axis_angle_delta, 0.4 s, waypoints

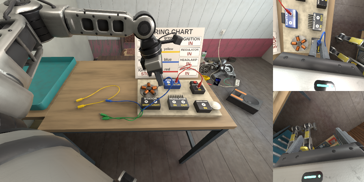R 280 -350 324, 0 0 -100, 0 -100 0, 110. L 449 114 187, 14 -35 -93, -93 -36 0, 12. Base. Head 29 46. Camera 111 39 473, 61 33 -72, 48 -88 0

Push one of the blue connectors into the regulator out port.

right position: 0.0 0.0 0.0
left position: 2.5 -4.9 -3.6; rotation: -0.36 -0.25 0.90 25.6; gripper: 0.0
base: 0.0 0.0 0.0
